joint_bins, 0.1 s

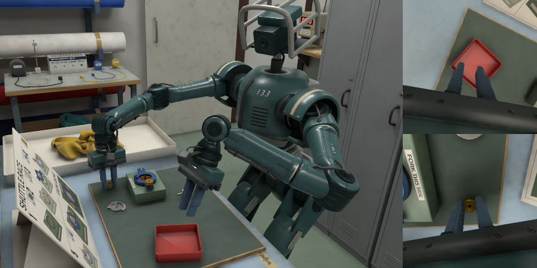R joints 83 11 -85 51 -96 88 -58, 600 -92 30, 0 2 -100, 99 12 0, 21. L joints 71 57 -54 108 -112 98 51, 508 296 148, 37 5 -93, 15 -99 1, 22. Torso joints 326. Base. Camera 847 957 659, -45 -80 -39, -88 48 3

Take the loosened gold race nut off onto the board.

128 128 128 128 128 127 128 84 128 128 128 128 128 128 128 52 128 128 128 128
